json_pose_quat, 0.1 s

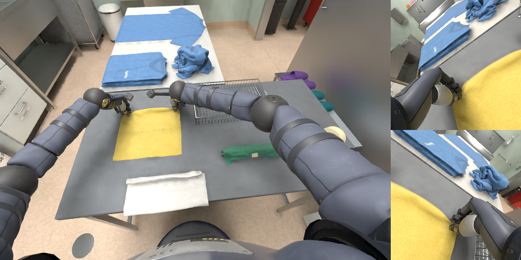R 682 35 857, 1 7 -100, 100 1 1, 1, tips 15 36 126, 21 51 126, 4 52 126, -13 47 122, -28 49 110. L 674 258 857, 1 -7 -100, -100 0 -1, 0, tips 15 -38 125, 22 -52 126, 4 -53 126, -13 -47 122, -28 -49 110. Base. Head -6 54. Camera 121 -7 1441, 58 -6 -81, -10 -99 0
{"right": {"position": [0.682, 0.035, 0.857], "rotation": [0.022, -0.702, -0.711, -0.030], "gripper": 0.001, "thumb": [0.015, 0.036, 0.126], "index": [0.021, 0.051, 0.126], "middle": [0.004, 0.052, 0.126], "ring": [-0.013, 0.047, 0.122], "little": [-0.028, 0.049, 0.110]}, "left": {"position": [0.674, 0.258, 0.857], "rotation": [0.022, 0.707, -0.706, 0.029], "gripper": 0.000, "thumb": [0.015, -0.038, 0.125], "index": [0.022, -0.052, 0.126], "middle": [0.004, -0.053, 0.126], "ring": [-0.013, -0.047, 0.122], "little": [-0.028, -0.049, 0.110]}, "base": [0.000, 0.000, 0.000], "head": [-0.102, 0.948]}

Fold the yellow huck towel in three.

{"right": {"position": [0.681, 0.034, 0.854], "rotation": [0.022, -0.702, -0.711, -0.028], "gripper": 0.000, "thumb": [0.016, 0.053, 0.121], "index": [0.020, 0.045, 0.123], "middle": [0.005, 0.047, 0.123], "ring": [-0.013, 0.046, 0.122], "little": [-0.027, 0.050, 0.110]}, "left": {"position": [0.673, 0.259, 0.853], "rotation": [0.023, 0.708, -0.706, 0.028], "thumb": [0.016, -0.054, 0.120], "index": [0.021, -0.045, 0.123], "middle": [0.005, -0.047, 0.124], "ring": [-0.013, -0.047, 0.121], "little": [-0.028, -0.050, 0.110]}, "head": [-0.105, 0.947]}
